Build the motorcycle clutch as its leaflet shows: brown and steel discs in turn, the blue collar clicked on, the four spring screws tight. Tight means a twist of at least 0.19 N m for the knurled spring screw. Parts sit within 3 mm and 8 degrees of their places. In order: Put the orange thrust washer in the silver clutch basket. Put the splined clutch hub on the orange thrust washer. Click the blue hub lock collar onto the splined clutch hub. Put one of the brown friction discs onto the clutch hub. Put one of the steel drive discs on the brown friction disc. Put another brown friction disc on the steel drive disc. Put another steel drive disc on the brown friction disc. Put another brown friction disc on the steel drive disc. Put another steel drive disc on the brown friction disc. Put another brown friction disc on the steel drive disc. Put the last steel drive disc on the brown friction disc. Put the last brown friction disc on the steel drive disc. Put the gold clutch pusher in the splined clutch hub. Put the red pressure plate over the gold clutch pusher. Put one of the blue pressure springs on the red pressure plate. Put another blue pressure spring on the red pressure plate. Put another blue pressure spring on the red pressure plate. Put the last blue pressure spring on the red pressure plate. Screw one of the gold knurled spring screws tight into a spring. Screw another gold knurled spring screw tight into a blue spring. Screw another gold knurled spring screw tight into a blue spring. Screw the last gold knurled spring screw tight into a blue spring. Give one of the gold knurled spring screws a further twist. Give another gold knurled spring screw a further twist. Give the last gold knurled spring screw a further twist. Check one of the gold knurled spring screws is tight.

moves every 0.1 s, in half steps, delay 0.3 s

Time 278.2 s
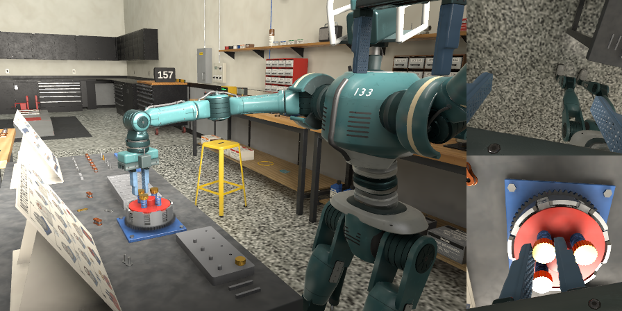C513 R429594513500600500591500542023e485533562 L548502369500600500454500589110e613473396

R500500500500614500500
R500500500500574500500
hold
hold
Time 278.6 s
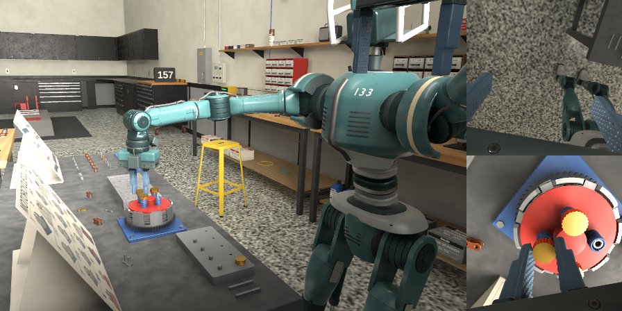C513 R429594513500600500591500458023e485534563 L548502368500600500454500589110e613473396

R500500500500500500500
hold
R500500500500500500515
R500500500500500500508
hold
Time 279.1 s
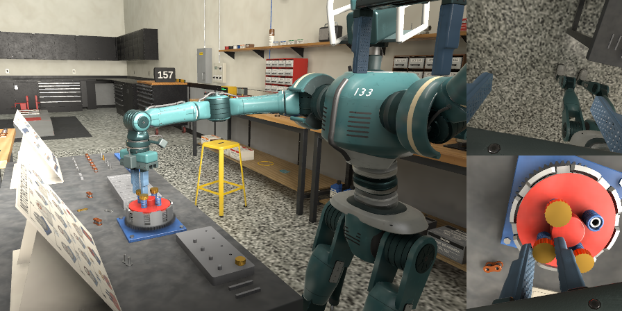C513 R429594513500600500585500447023e485534563 L549502368500600500454500589110e613473396

hold
R500500500500492500500e500490502
R500500500500452500500
R500498500500408500500
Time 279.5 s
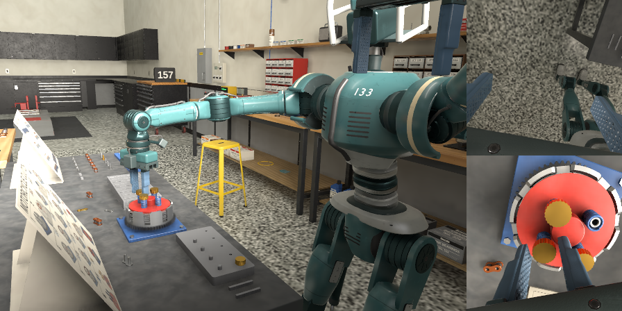C513 R429594513500600500585500447031e485534563 L549502368500600500454500589110e613473396

R500500500500384500500
R500500500500382500500
R500500500500380500500e500498498
R500500500500380500500
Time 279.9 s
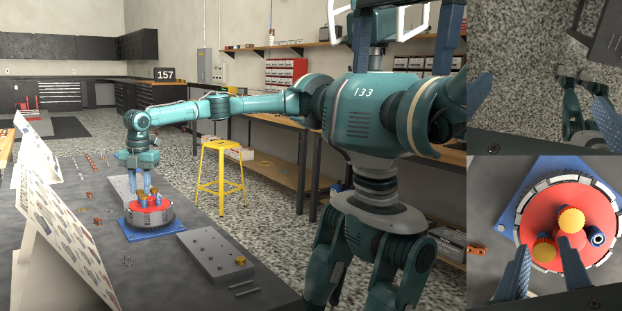C513 R429594513500600500599500511031e485533563 L549502368500600500454500589110e613473396

R500500500500380500500
R502500500500380500500e500494502
R500500500500382500500
R500500500500382500500
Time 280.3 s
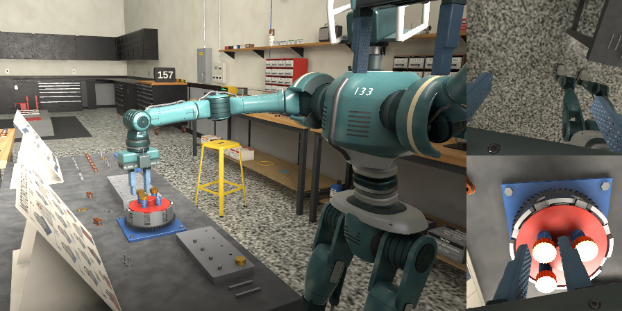C513 R429594513500600500555500584031e485533562 L549502368500600500454500589110e613473396

R500500500500380500500
R500500500500378502500e498494500
R500500500500382502500
R500500500500382500500
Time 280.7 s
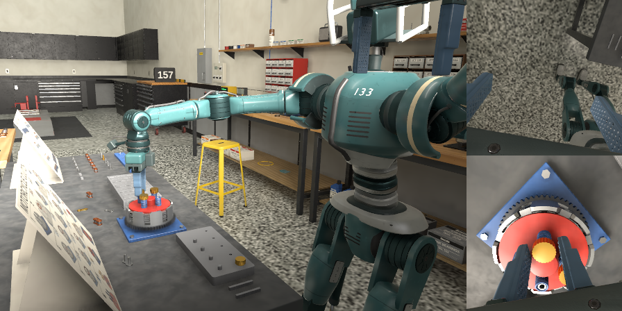C513 R429594513500600500481500598031e485533562 L549502368500600500454500589110e613473396

R500500500500380500500
R500500500500380500500
R500500500502380500500e502494500
R500500500502382502500
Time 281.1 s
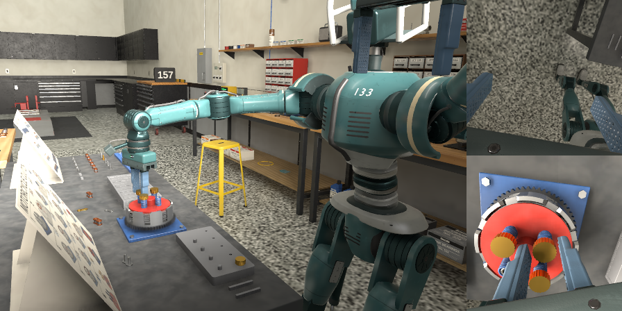C513 R429594513500600500413500549031e485533563 L549502368500600500454500589110e613473396

R500498500500380502500
R500500500500380500500
R500502500500380500500e500498500
R500502500500388500500
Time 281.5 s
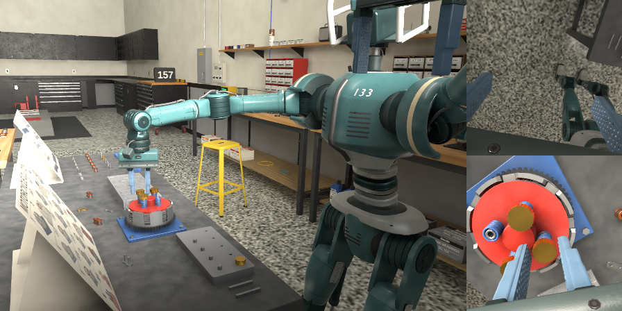C513 R429594513499600501411500454031e485532563 L549502368500600500454500589110e613473396

R500500500500428500500
hold
hold
hold
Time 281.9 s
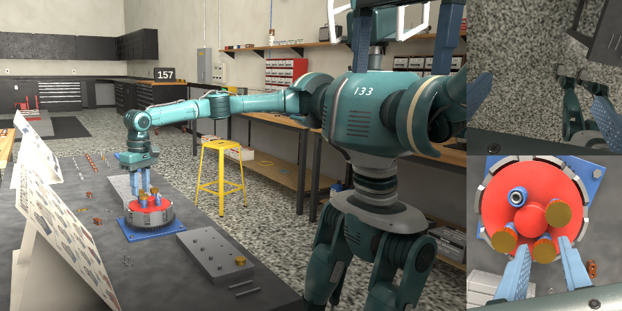C513 R429594513500600500457500410031e485532563 L549502368500600500454500589110e613473396

R500500500500500500469
hold
hold
hold
hold
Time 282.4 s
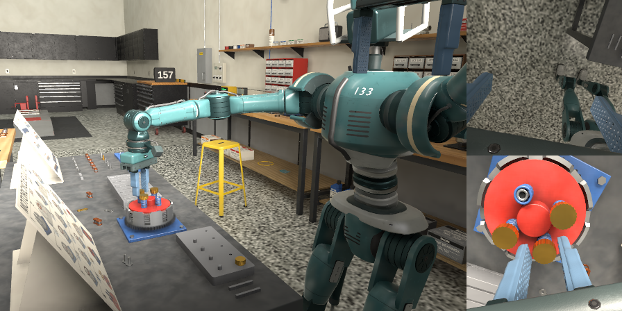C513 R429594513500600500457500410025e485532563 L549502368500600500454500589110e613473396

hold
R500500500500526500500
R500500500500574500500
R500500500500606500500e500498500
R500500500500616500500
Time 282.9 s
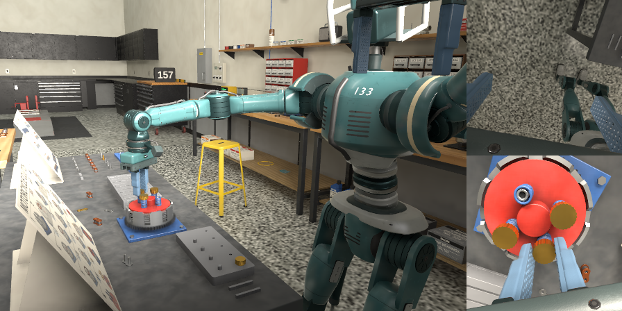C513 R429594513500600500451500413024e485532563 L549502368500600500454500589110e613473396

R500500502500620500500
R500500502500622500500e500496502
R500500502500620500500
R500500502500618498500
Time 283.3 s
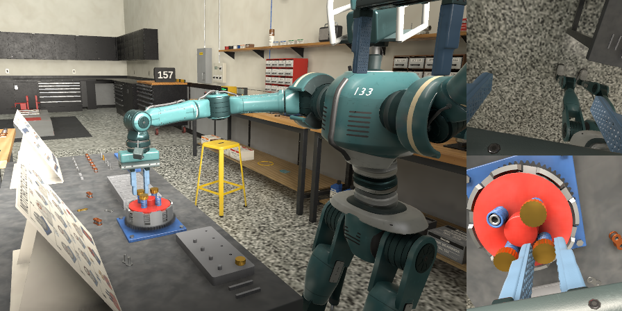C513 R429594513499600501401499487024e485533563 L548502368500600500454500589110e613473396

R500500502500620498500
R502500502500620500500
R502500500500620500500e500496500
R502500500500620498500
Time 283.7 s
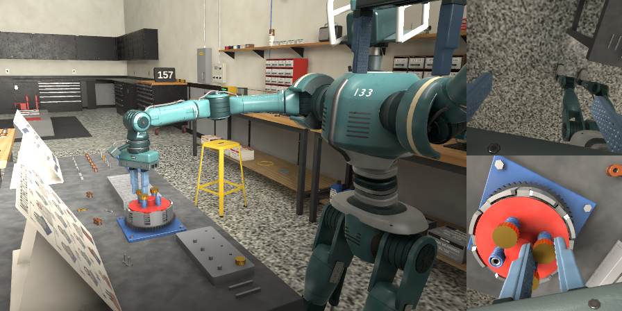C513 R428594513500600501420499560024e485533562 L548502368500600500454500589110e613473396

R502500500500618498500
R502500500500620500500
R502500500498620500500e498498502
R502500500498620500500
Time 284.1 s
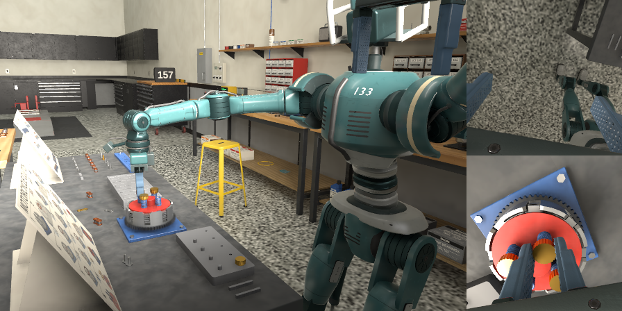C513 R428594513500600501494499600024e485533562 L548502368500600500454500589110e613473396

R502500500500620500500
R502500500500620500500
R502500500498620500500e499500504
R502500498498620500500
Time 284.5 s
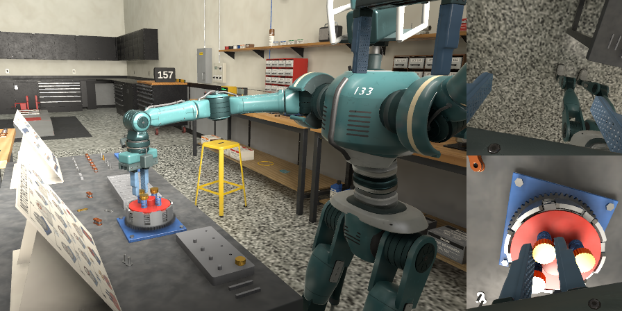C513 R429594513500600501573499568024e485533562 L548502369500600500454500589110e613473396

R502500498500620500500
R500500498500622500500e503498503
R500500498500596500500
R500500498500548502500
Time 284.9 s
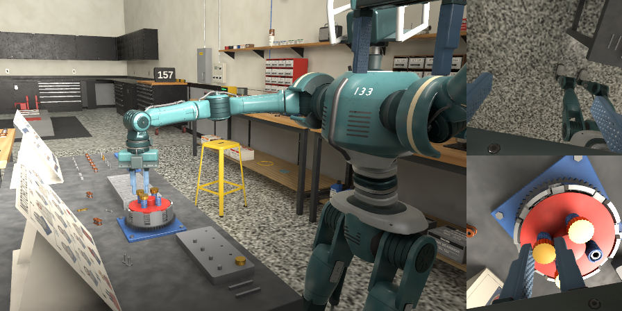C513 R429594513500600500597500477024e485534562 L548502369500600500454500589110e613473396

hold
hold
hold
R500500498500502500515
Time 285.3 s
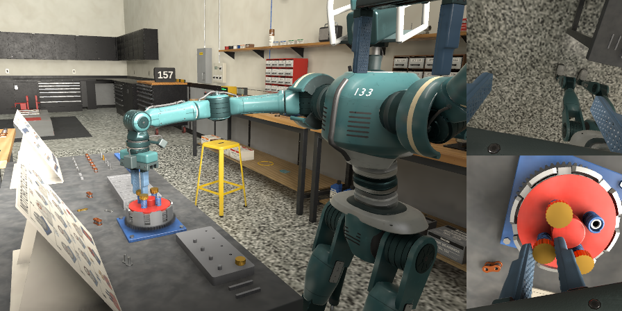C513 R429595513500600501585500448024e485533563 L549502369500600500454500589110e613473396

R500500498500502500508
hold
hold
R500500502
hold
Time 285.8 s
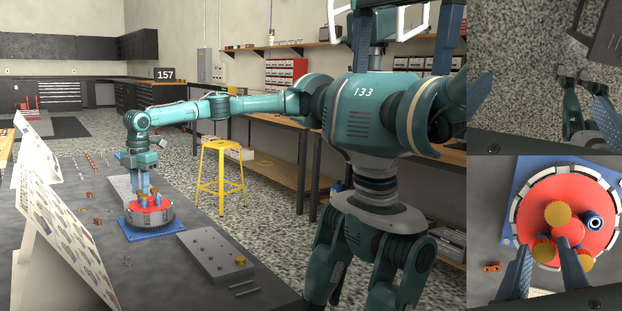C513 R429595513500600500585500447032e485533562 L549502368500600500454500589110e613473396

hold
hold
R500486500
R503472497500496500500
R524468478498470500500
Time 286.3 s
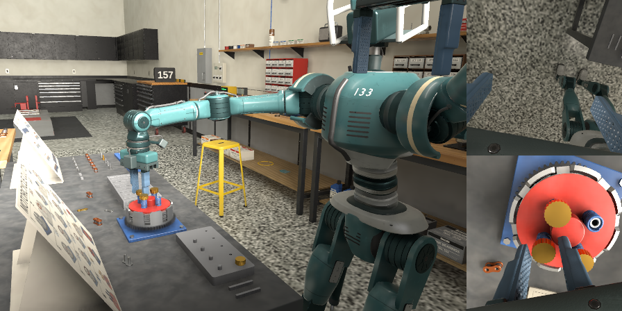C513 R429595513500600500585500447032e485533563 L549502368500600500454500589110e613473396

R548474459500442500504
R565486444500420500500
R570496437500406500500e498492492
R570506439500400500500
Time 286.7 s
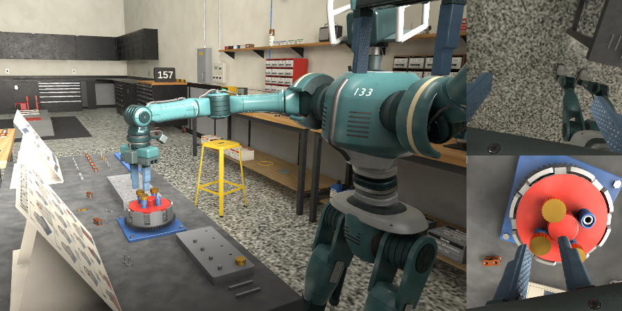C513 R432589510500600500592500460032e485531564 L549502369500600500454500589110e613473396

R568506440500400500500
R565510444502402500500
R562510445502400500500
R560510448500400498500e500504473
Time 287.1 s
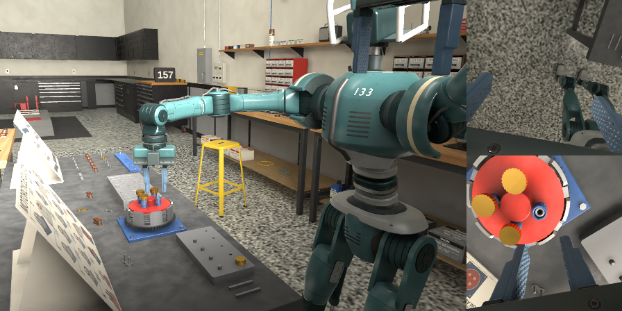C513 R447589497499600500596501527036e485531562 L549502368500600500454500589110e613473396

R560510446500400498500e499500469 Le500500500
R558512448500402500500e500502465
R559514450500402500500e500504465
R558512448500400500500
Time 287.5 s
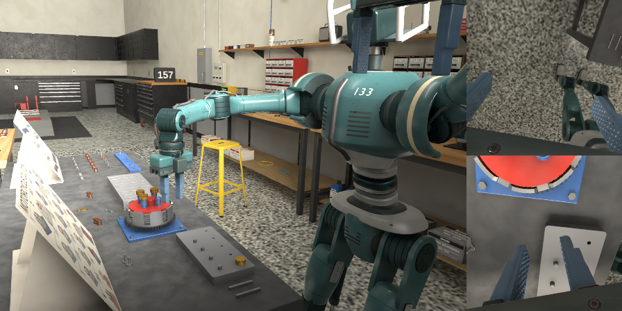C513 R460591486500600500553500585036e485532555 L548502368500600500454500589110e614473396

R557516450500400500500
R558516448500402500500
R558518448500402500500e507504449
R560518446500400500500
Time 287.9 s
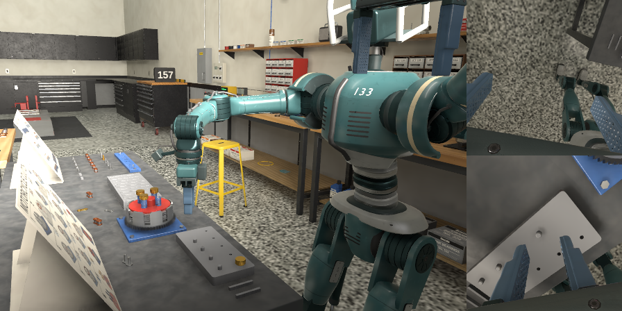C513 R472594474500600500482500598036e485533547 L549502368500600500454500589110e613473396

R562518445500402500500
R565524442500402500500
R565526440500402500500
R565530440500406500500e524510435
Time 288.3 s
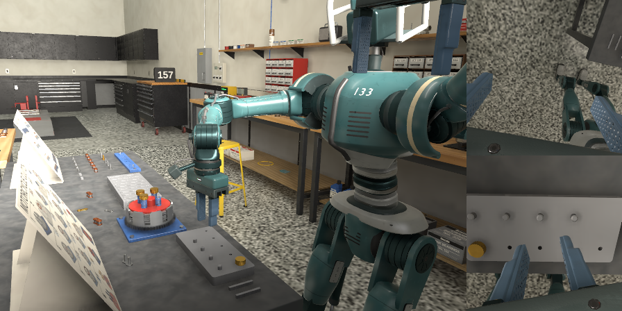C513 R485597463500600500421499561036e487535536 L549502368500600500454500589110e613473396

R562532445500418500500e527508437
R541530462500446500500
R517524484500476500500
R503514497
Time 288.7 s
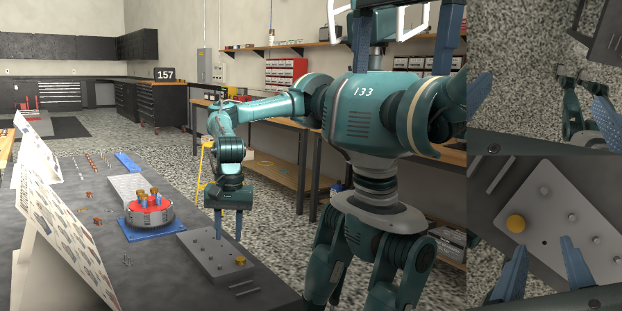C513 R499603450500600500400500496036e492537523 L549502368500600500454500589110e613473396

R502506500498498500500
hold
hold
R498510500
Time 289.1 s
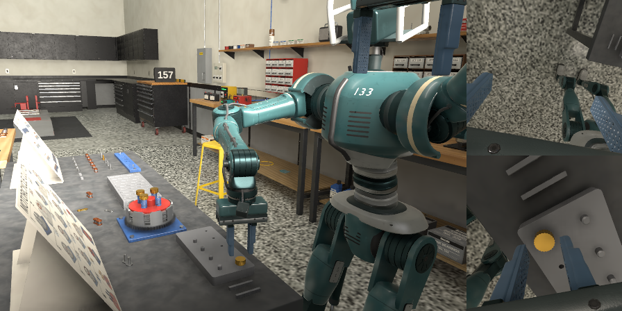C513 R503608447500600500402500478036e494539520 L548502369500600500454500589110e613473396

R498520500
R500526500
R500524500
R500516500
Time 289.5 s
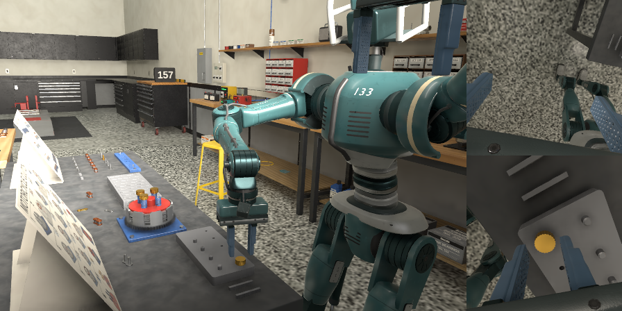C513 R503609447499600500403499478036e494540520 L549502368500600500454500589110e613473396

hold
R500500500
R500500500500500500464
hold
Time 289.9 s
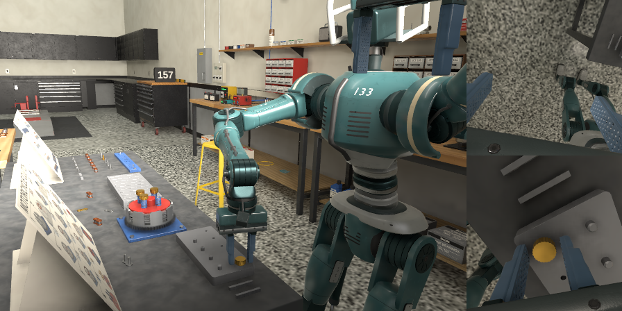C513 R502613447499600500403499478036e494542520 L549502368500600500454500589110e613473396

hold
hold
hold
hold
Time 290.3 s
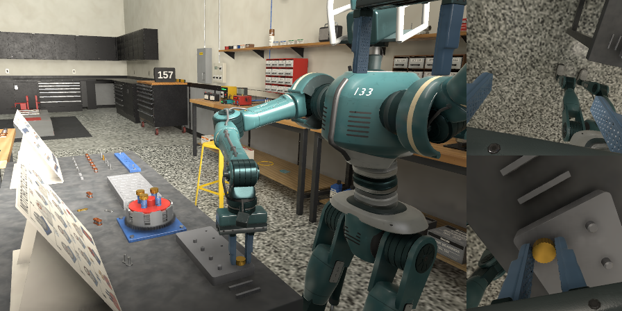C513 R502613447499600500403499478023e494542520 L549502368500600500454500589110e613473396

R500486500
R497472505500498500500
R477464526500480500500
R454464551502458500500
R432466571502438500500
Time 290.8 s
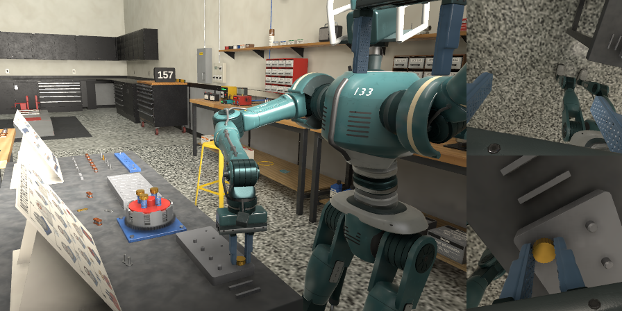C513 R502611447499600500403499478023e494541521 L548502368500600500454500589110e613473396

R422470581500422500500e468470587
R417472588500412500500e473470590
R417472588502406500500e481472588
R417474586502404500500e488476583
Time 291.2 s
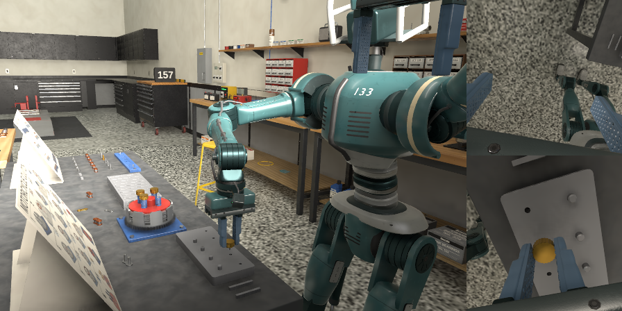C513 R492604459499600500416500446023e487536535 L548502368500600500454500589110e613473396

R416474584500402500500
R416474584500402502500
R416474584500402502500
R416476584502406502500
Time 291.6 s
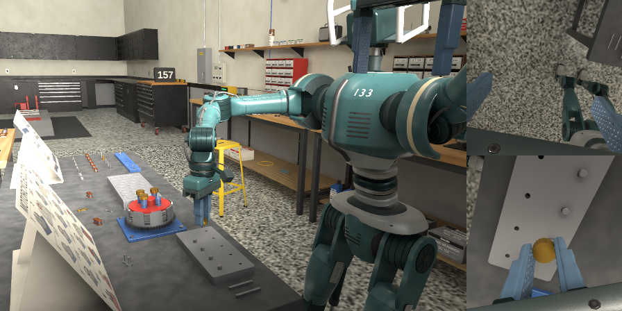C513 R472598479500600500478500402023e484531553 L549502368500600500454500589110e613474396

R414476585502410500500e505482548
R419476579500422500500
R429478569500436500500
R453490545500458502500
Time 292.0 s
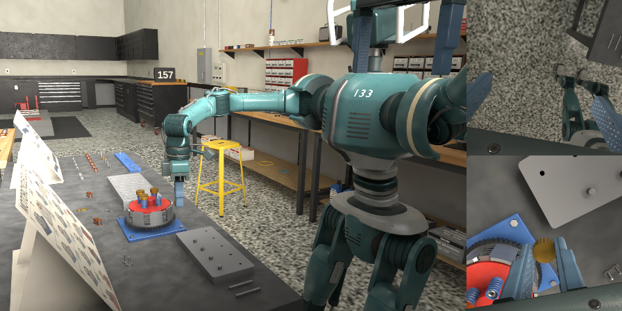C513 R456593495500600500538500407023e485528565 L549502369500600500454500589110e613474396

R477502524500478502500
R492506508
R497502503
hold
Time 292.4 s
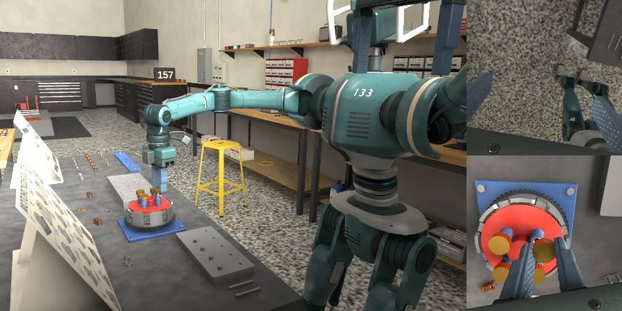C513 R443590508499600500572500430023e486527570 L548502369500600500454500589110e613473396

hold
R502502498
R502506498
R502512500
R500514500
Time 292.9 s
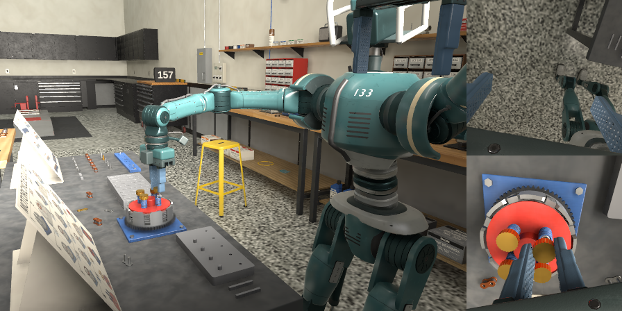C513 R443590509499600500572500431023e486528570 L549502368500600500454500589110e613473396

R500514500
R500510500
hold
hold
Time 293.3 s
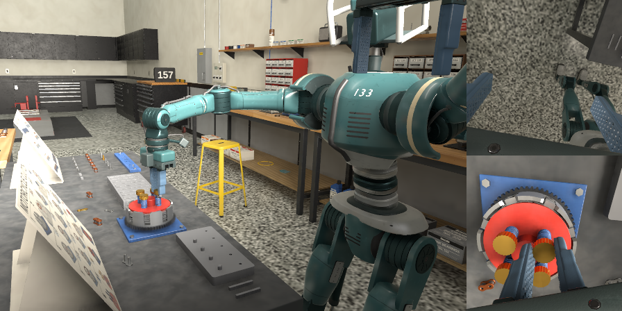C513 R443593509499600500572501431023e486529570 L549502368500600500454500589110e613473396

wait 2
R500502500500550500500
R500502500500600500500e500498498
R502502500500620500500
R502502500500622500500
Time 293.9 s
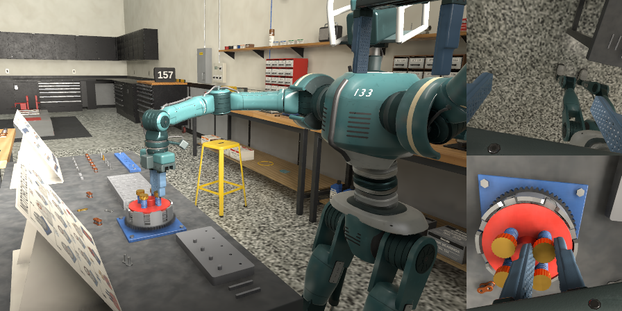C513 R443593509499600500570500428023e486529570 L549502368500600500454500589110e613473396

R500502500500622500500e497498495
R500502500500622500500
R500502500500622500500
R500502500500622500500e500500498
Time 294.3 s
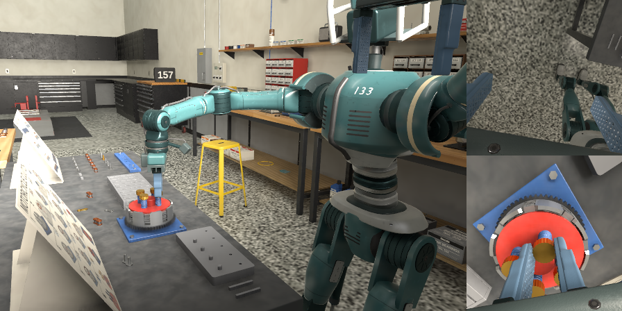C513 R443593509499600500490500401023e486529570 L549502368500600500454500589110e613473396

R500502500500624500500
R500502500500624500500e500494498
R500502500500622500500
R500502500500622500500
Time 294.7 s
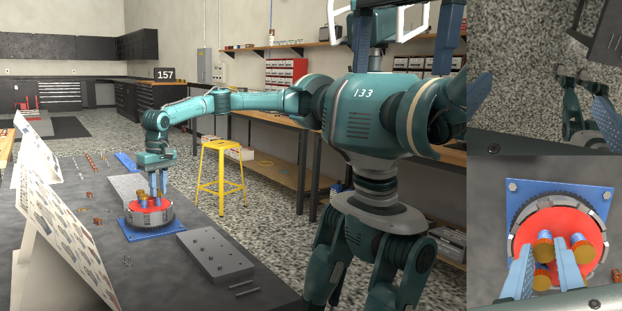C513 R443594508499600501416500446023e486529569 L549502369500600500454500589110e613473396

R500502500500622500500
R500502500500622500500e500498498
R500502500500622500500
R500502500498622500500
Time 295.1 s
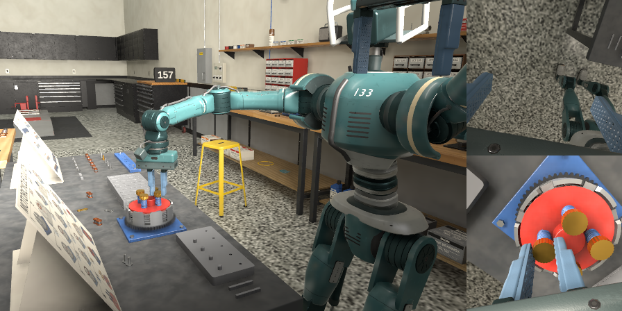C513 R443594508500600501405499532023e486529569 L549502368500600500454500589110e613473396

R500502500498622500500e498500500
R500502500500624500500
R500502500500622500500
R500502500498622500500e501496504
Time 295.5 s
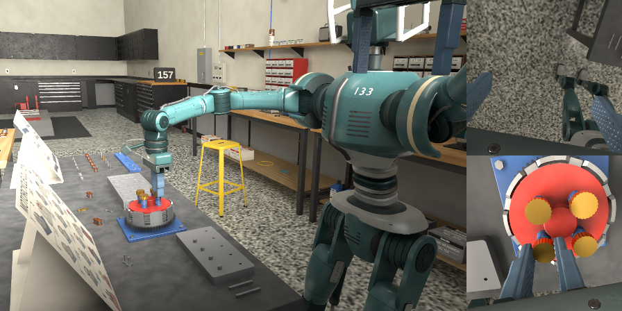C513 R443594509500600501466499594023e486528569 L549502368500600500454500589110e613473396

R500502500498624500500
R500502500500624500500
R500502500500622500500
R500502500500622500500e500500502
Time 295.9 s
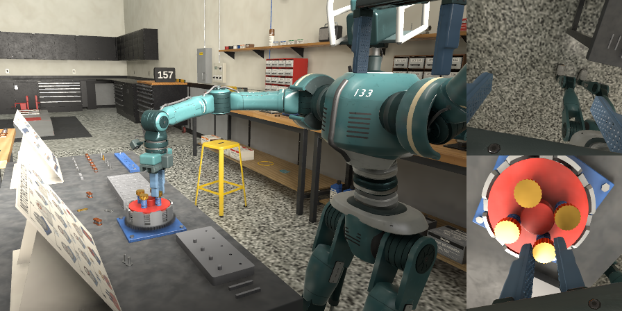C513 R443594509500600500552500585023e486528569 L549502369500600500454500589110e613473396

R500502500500622500500
R500502500500616500500
R500502500500574500500e500496502
R500502500500528500500
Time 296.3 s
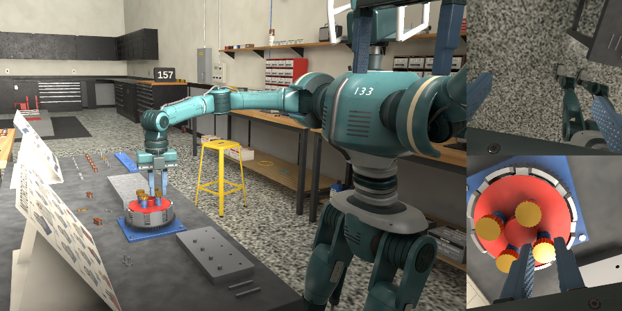C513 R443594509500600500600500501023e486528569 L549502368500600500454500589110e613473396

hold
hold
R500502500500498500514
R500502500500498500508
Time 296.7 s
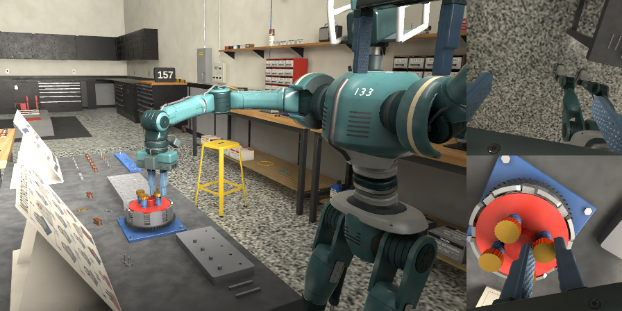C513 R443594509500600500595500468023e486528570 L549502368500600500454500589110e613473396

hold
hold
R500500500500492500500
R500500500500450500500
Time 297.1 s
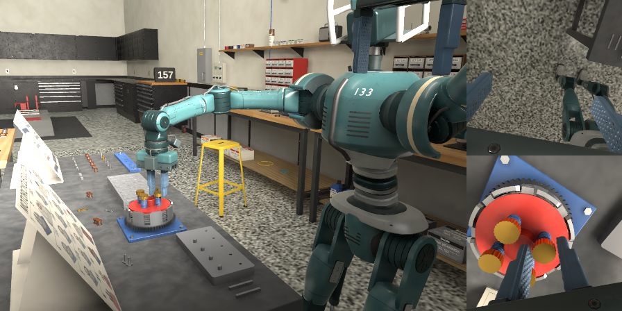C513 R443594509500600500595500469031e486528570 L549502368500600500454500589110e613473396

R500500500500406500500
R500500500500382500500e500498500
R500500500500378500500
R500498498498378500500
